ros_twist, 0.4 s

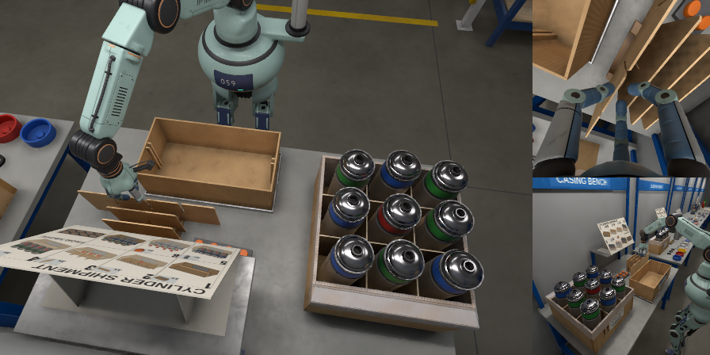R 612 -199 195, 0 0 -100, 100 2 0, 22, tips 0 -19 147, 16 10 147, -16 10 147. Base. Camera 962 260 1083, -47 -7 -88, -16 99 0

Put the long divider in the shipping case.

twist: {linear: {x: 0.001, y: -0.002, z: -0.030}, angular: {x: -0.01, y: 0.02, z: -0.02}}
gripper: {position: 0.023}
thumb: {thumb_x: 0.000, thumb_y: 0.000, thumb_z: 0.000}
index: {index_x: 0.000, index_y: 0.000, index_z: 0.000}
middle: {middle_x: 0.000, middle_y: 0.000, middle_z: 0.000}
cmd_vel: {linear: {x: 0.000, y: 0.000}, angular: {z: 0.000}}
